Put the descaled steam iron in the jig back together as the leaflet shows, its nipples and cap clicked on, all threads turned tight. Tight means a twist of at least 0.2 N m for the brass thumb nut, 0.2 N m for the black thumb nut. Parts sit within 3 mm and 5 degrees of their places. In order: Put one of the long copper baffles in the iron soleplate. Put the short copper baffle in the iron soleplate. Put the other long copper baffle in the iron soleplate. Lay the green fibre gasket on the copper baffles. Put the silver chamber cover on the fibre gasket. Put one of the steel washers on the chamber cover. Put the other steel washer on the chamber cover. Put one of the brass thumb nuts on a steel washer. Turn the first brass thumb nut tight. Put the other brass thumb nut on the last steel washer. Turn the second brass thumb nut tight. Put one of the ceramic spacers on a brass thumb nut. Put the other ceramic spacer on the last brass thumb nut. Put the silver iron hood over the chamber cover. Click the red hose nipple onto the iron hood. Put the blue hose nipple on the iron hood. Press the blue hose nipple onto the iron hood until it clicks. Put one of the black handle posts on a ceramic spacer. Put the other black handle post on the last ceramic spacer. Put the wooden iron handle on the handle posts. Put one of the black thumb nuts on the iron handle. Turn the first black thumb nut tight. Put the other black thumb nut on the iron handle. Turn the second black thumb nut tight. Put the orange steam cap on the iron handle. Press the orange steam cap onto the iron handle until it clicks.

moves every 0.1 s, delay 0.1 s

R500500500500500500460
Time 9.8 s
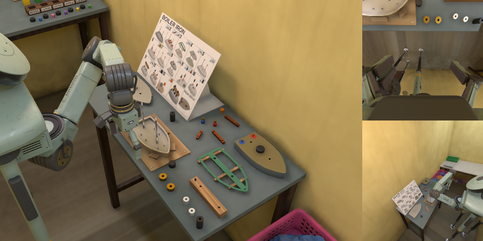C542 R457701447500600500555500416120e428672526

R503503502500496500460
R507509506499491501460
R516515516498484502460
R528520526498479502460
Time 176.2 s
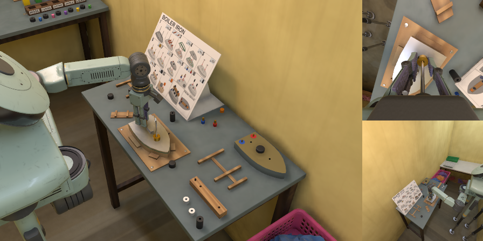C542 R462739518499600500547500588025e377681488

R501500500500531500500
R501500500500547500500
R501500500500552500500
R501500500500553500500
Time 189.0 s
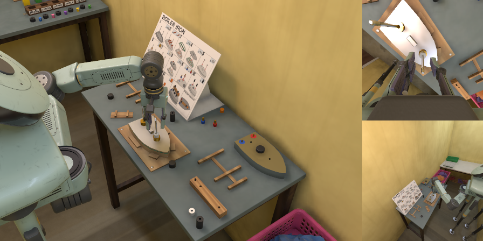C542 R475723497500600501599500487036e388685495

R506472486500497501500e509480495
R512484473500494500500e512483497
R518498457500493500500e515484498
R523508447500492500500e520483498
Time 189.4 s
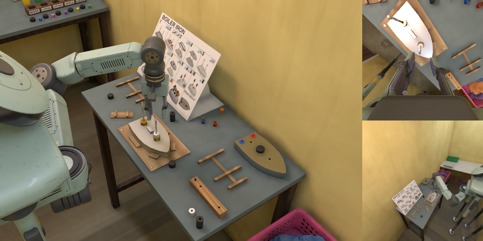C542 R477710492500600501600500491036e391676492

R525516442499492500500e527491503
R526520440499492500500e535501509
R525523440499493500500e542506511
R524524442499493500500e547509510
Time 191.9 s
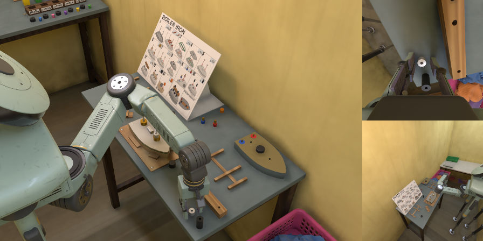C542 R506750423500600500597500525036e451688494

R499500500
R499500500500500500480
hold
hold
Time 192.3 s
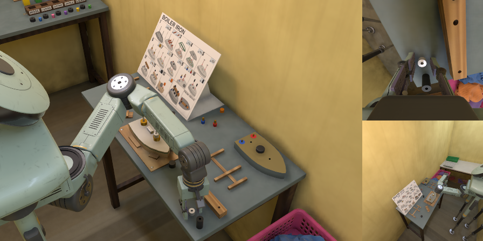C542 R506750423500600500597500525035e451688494

hold
hold
hold
hold
R500500500500500500497
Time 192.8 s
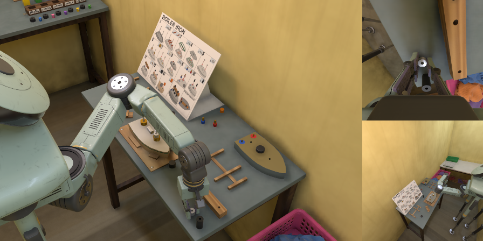C542 R506750423500600500597500525018e451688494

hold
hold
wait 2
R500490501
R498480505500498500500
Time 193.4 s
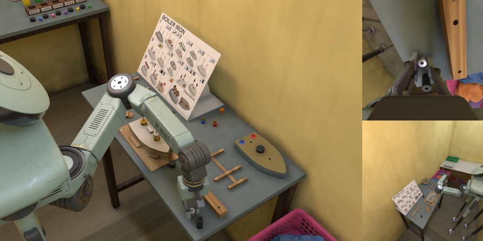C542 R506750423500600500597500525018e451688494

R492470517500496500500
R485465532500493500500
R479464546500492500500
R475467553500492501500
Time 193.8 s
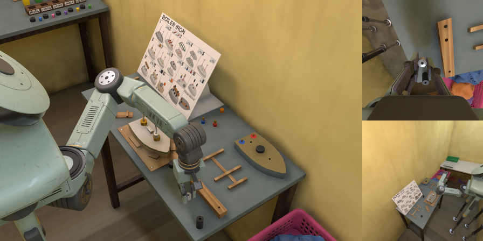C542 R501735434500600500594500533018e436683497

R472469558500492501500
R471471560501492501500
R471473560501492500500e441495497
R472474560501493500500e444489491
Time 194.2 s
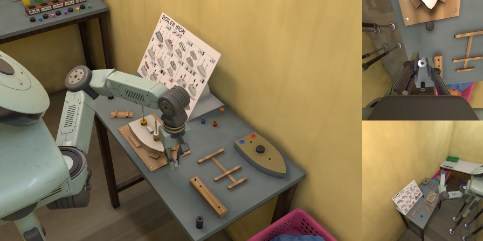C542 R491724455500600500591500542018e418684500

R471475562501492501500e450493490
R470477562500492501500e454488485
R470479562500492501500e460487484
R470479563501492500500
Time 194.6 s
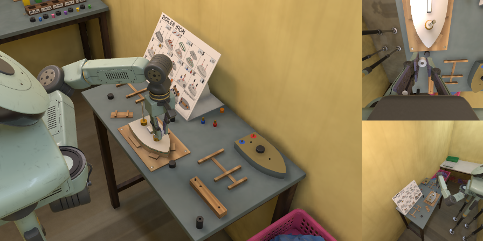C542 R478713484500600500585500553018e392679494

R471481563501492500500e476495489
R471483562501492501500e480487486
R474487554501492501500e486487488
R478492546501493500500
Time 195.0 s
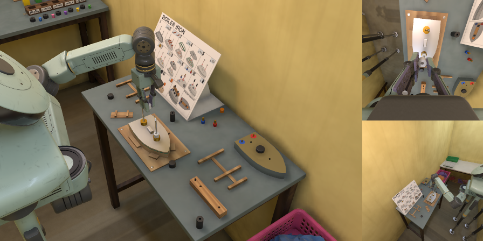C542 R467706506500600500579500561018e385677490

R485498533501494500500
R490503522501495501500
R496503510501497501500
hold
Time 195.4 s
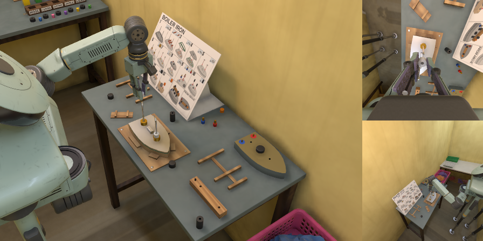C542 R461706518499600500574500567018e382676489

hold
hold
hold
hold
hold
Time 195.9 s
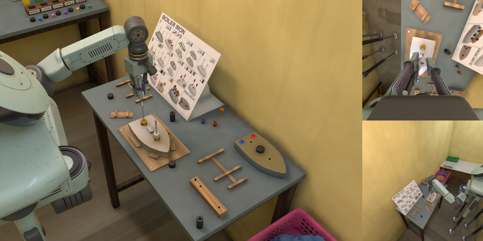C542 R462706518499600501574500567018e382676489

R500508500
R500515501
R500519501
R500516501
R500514500
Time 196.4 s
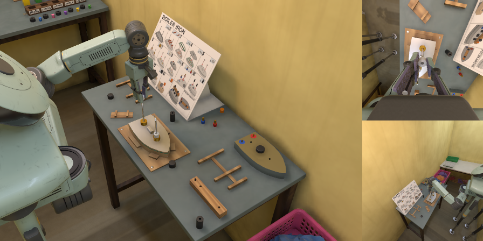C542 R462711518499600500574500567018e381679490

R499512500
R499511500
R500510500
R500506500
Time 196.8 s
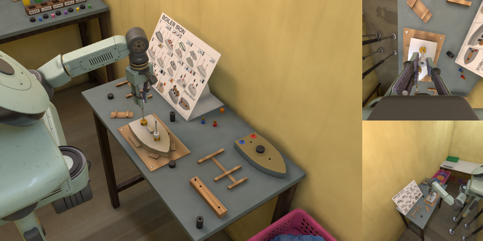C542 R461716518499600501574500567018e380681490

hold
hold
R500501500
R499500499
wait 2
R500500500
R501500501
hold
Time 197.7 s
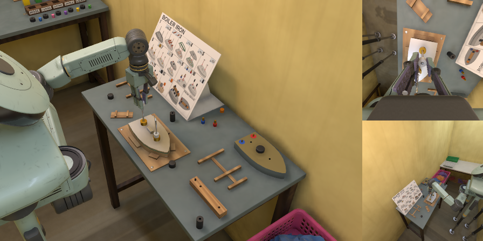C542 R461717518499600501574500567018e380682490

hold
R500501500
R500502499
hold
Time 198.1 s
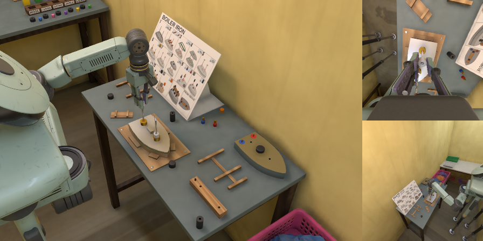C542 R462717519499600500574500567018e380682490

hold
hold
R499507500
R499516500
R500527500
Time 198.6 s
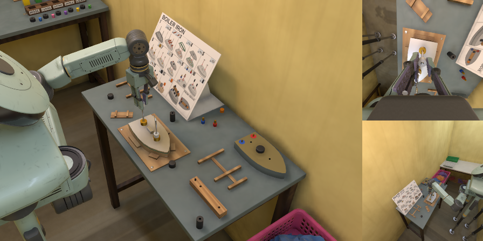C542 R462718518499600501574500567018e380683490

R500533500
R500533500
R500527500
R500518500
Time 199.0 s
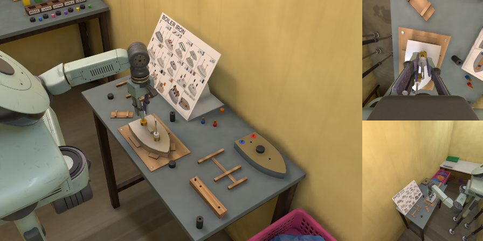C542 R461731518499600500574500567018e378689491

R500511500
R500506500
hold
hold
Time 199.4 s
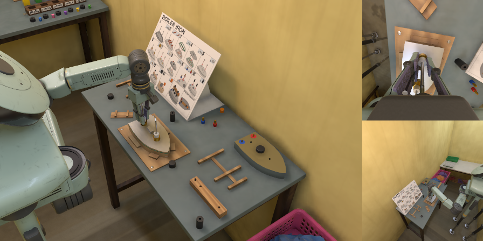C542 R462736518499600501574500567018e377691492

hold
R500499500500500500507
hold
hold
hold
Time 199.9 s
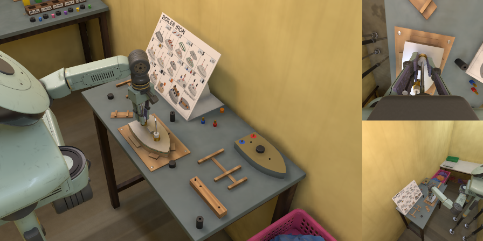C542 R462736518499600501574500567022e377691492

hold
hold
R500489500500500500522
R500475500
R500457500
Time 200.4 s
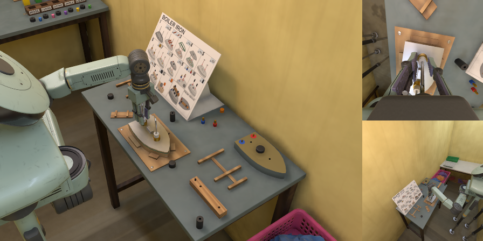C542 R461735518499600500574500567025e377691492

R500448500
R502450499500499500500
R508461497500498500500
R525474493500495500500
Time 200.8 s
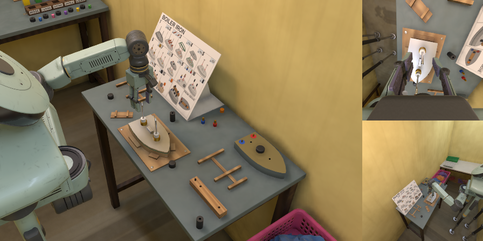C542 R462716518499600501573500568047e380682490

R543485487500492500500
R558496482500491500500
R566502480500491500500
R569507479500491500500
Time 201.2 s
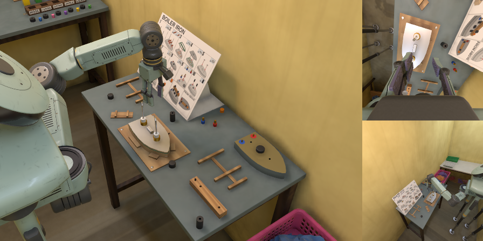C542 R480709512499600500566500576047e400674494

R570510479500491499500
R569513479501492499500
R570514479501492499500
R569515479501492499500
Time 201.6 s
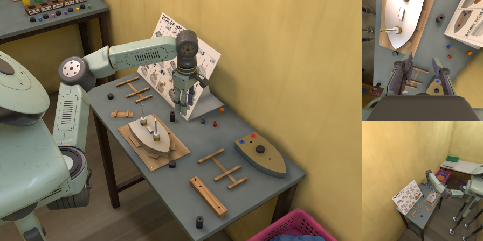C542 R509713503499600500556500583047e425672495

R568516480500492499500
R568518480500492499500
R568520480500492499500
R567521480501491499500
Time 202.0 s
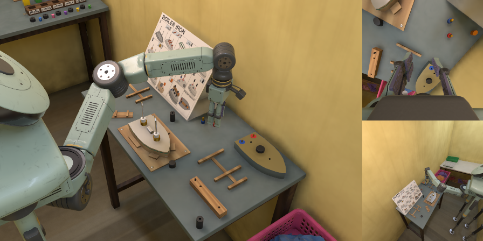C542 R537719495499600500546501589047e452676489

R564522481501491499500
R557522483501492499500
R547521487501493499500
R534518491501494499500
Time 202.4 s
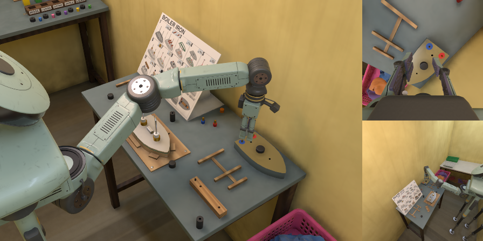C542 R561728487499600500535501594047e476683477

R521515495501495499500
R509509499
hold
hold
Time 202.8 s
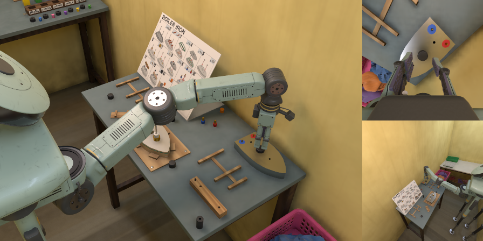C542 R569732484499600500529500596047e481686473

hold
hold
hold
R500511500
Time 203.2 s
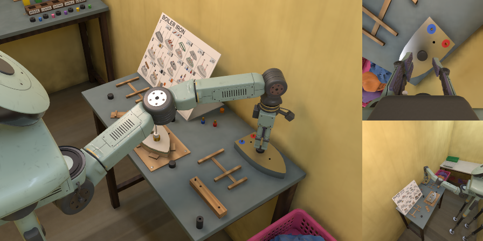C542 R569732484500600501530499596047e481686473

R501522500
R501526501
R500520501
R500511500
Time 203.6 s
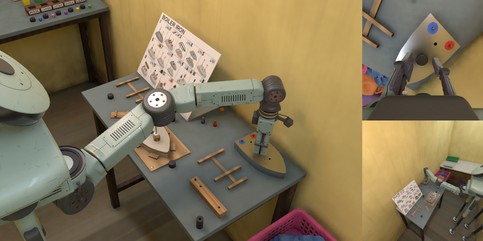C542 R569741485499600501530499596047e480689475

hold
R500500499
hold
hold
R500500500500500500476
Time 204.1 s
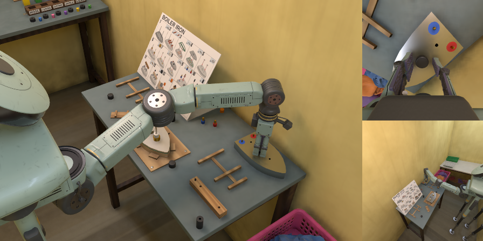C542 R569742485500600501530499596047e480690476

hold
hold
hold
hold
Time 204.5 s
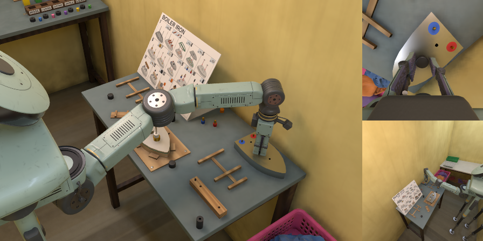C542 R569742485500600501530499596031e480690476

hold
hold
hold
R500500500500500500490
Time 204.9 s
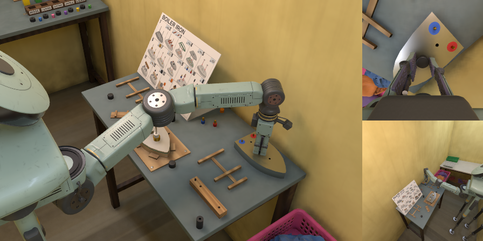C542 R569742485500600501530499595031e480690476

hold
hold
hold
hold
R499492501
